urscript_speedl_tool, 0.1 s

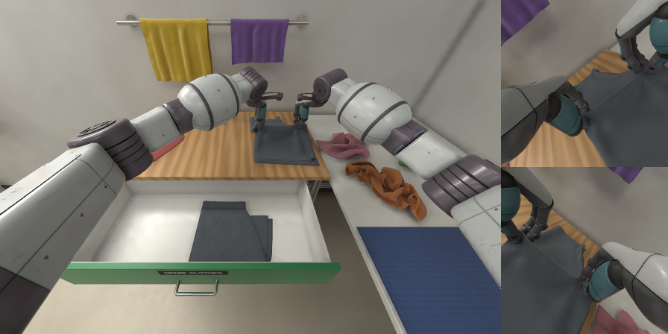R 230 418 753, 0 100 3, -15 -3 99, 0, tips 24 54 151, 31 72 154, 6 71 154. L 42 419 751, 0 100 1, -14 0 -99, 0, tips 24 -50 152, 32 -71 154, 5 -70 154. Base. Head 0 42. Camera 673, 0 67 74, 100 0 0

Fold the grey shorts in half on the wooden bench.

speedl(in_tool([0.000, -0.005, -0.071, 0.00, 0.00, 0.00]), a=5) # right
rq_move(255) # right
set_thumb([0.000, 0.000, 0.000]) # right
set_index([0.000, 0.000, 0.000]) # right
set_middle([0.000, 0.000, 0.000]) # right
speedl(in_tool([0.002, -0.004, -0.070, 0.00, 0.00, 0.00]), a=5) # left
rq_move(255) # left
set_thumb([0.000, 0.000, 0.000]) # left
set_index([0.000, 0.000, 0.000]) # left
set_middle([0.000, 0.000, 0.000]) # left
set_base([0.000, 0.000, 0.00])
set_head([0.00, 0.00])
